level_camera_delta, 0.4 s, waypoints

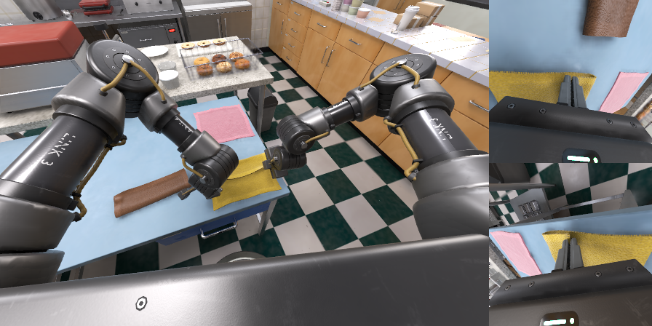R 98 558 389, -15 87 47, 27 50 -82, 3. L -132 557 313, -16 87 47, -28 -50 82, 2. Base. Head -6 54. Camera 1423, 0 81 58, 100 0 0

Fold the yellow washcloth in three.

R500499499500499501515 L499500499500500500515 B500500500
